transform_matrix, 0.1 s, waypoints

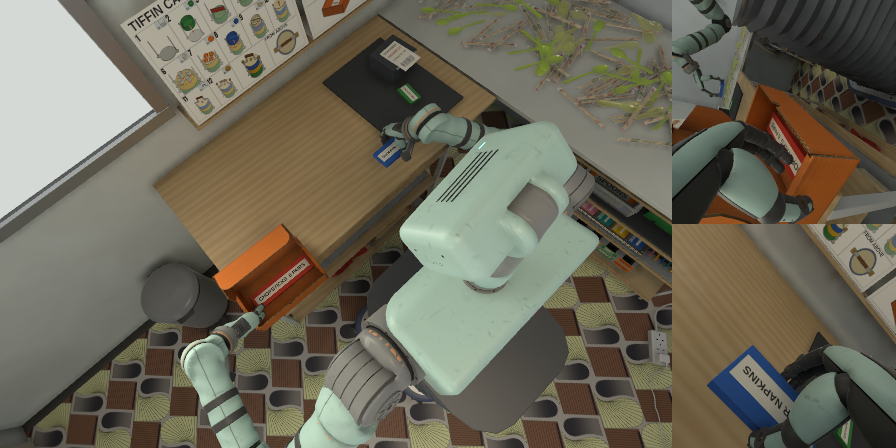R 426 -231 882, -5 0 -100, 100 1 -5, 53, tips 13 6 105, 18 71 105, 3 71 105. L 342 377 836, 37 -1 -93, 5 100 0, 36, tips 13 -15 104, 18 -63 106, 4 -63 105. Base. Camera 68 208 1764, 32 -17 -93, -66 -74 -9
right matrix: -0.013 0.998 -0.055 0.426 1.000 0.013 -0.004 -0.231 -0.003 -0.055 -0.999 0.882; gripper: 0.053; thumb: 0.013 0.006 0.105; index: 0.018 0.071 0.105; middle: 0.003 0.071 0.105
left matrix: -0.927 0.045 0.371 0.342 0.043 0.999 -0.013 0.377 -0.371 0.004 -0.928 0.836; gripper: 0.036; thumb: 0.013 -0.015 0.104; index: 0.018 -0.063 0.106; middle: 0.004 -0.063 0.105
base: 0.000 0.000 0.000

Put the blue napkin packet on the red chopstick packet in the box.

right matrix: -0.022 0.998 -0.053 0.426 1.000 0.023 0.001 -0.231 0.002 -0.053 -0.999 0.883; gripper: 0.039; thumb: 0.013 0.016 0.105; index: 0.018 0.065 0.105; middle: 0.003 0.067 0.105
left matrix: -0.935 0.046 0.351 0.346 0.025 0.998 -0.065 0.375 -0.353 -0.052 -0.934 0.820; thumb: 0.014 -0.014 0.104; index: 0.018 -0.064 0.105
base: 0.000 0.000 -0.001
